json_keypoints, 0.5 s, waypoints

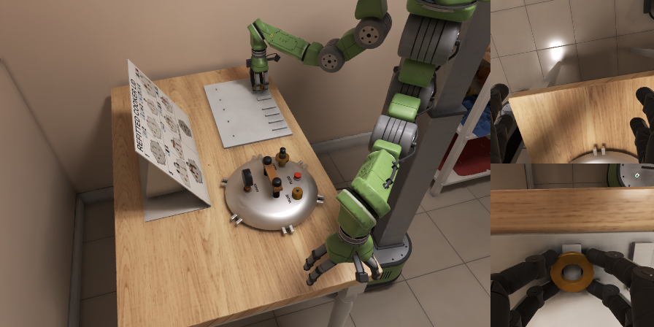R 371 -418 796, 0 0 -100, -11 99 0, 28, tips 18 -22 146, 18 22 146, -18 22 146, -18 -21 147. L 356 552 938, 0 -1 -100, 100 -8 0, 126, tips 18 74 147, 18 -74 147, -18 -74 147, -18 74 147. Base. Camera 613 937 1730, -8 -69 -72, -99 15 -3
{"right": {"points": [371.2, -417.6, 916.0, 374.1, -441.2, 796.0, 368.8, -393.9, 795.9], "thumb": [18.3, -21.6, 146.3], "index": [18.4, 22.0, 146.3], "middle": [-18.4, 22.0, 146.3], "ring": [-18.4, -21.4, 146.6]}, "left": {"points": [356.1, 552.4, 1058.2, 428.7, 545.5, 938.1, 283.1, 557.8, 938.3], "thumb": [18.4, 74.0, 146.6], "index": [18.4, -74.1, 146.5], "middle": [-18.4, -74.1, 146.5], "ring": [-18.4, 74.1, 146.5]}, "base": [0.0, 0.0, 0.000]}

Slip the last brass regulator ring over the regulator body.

{"right": {"points": [374.1, -393.5, 937.7, 376.2, -409.8, 817.7, 372.6, -377.4, 817.7], "thumb": [18.3, -15.3, 143.9], "index": [18.4, 12.0, 143.3], "middle": [-18.4, 12.8, 143.2], "ring": [-18.4, -12.4, 143.6]}, "left": {"points": [356.1, 552.3, 1058.3, 428.7, 545.4, 938.2, 283.1, 557.6, 938.4]}, "base": [0.0, -0.1, 0.000]}
